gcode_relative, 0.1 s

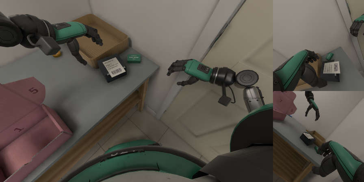R 375 -250 896, 35 35 -87, 62 61 50, 49, tips 15 15 124, 21 79 125, 4 79 126, -13 79 121, -28 81 110. L 472 72 1007, 18 -22 -96, -70 66 -28, 77, tips 15 -1 124, 21 -93 126, 4 -93 125, -13 -93 122, -27 -94 108. Base. Camera 122 -15 1286, 49 -12 -86, -20 -98 2

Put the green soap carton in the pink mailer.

T1 G91 G1 X0.0 Y0.0 Z0.0 A0.0 B0.0 C0.0 S49.2
T2 G91 G1 X13.8 Y-15.7 Z-11.9 A0.8 B1.0 C2.8 S77.0
